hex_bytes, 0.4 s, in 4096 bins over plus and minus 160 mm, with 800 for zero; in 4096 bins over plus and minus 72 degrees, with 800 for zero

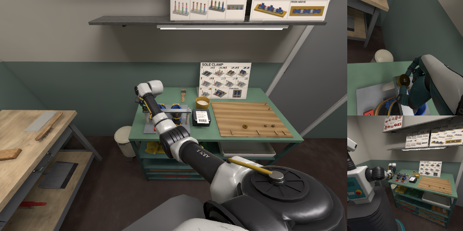R -183 555 615, 1 100 1, -76 -1 65, 14, tips 17 26 107, 17 66 108, 6 44 63, -10 41 57, -21 41 52. Base. Head -30 45. Camera 710, 0 71 71, 100 0 0

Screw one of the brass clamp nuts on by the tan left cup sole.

8007F7809800800800D798067AB81E7F28888208007FF82180680080C7F780480C800800800800800
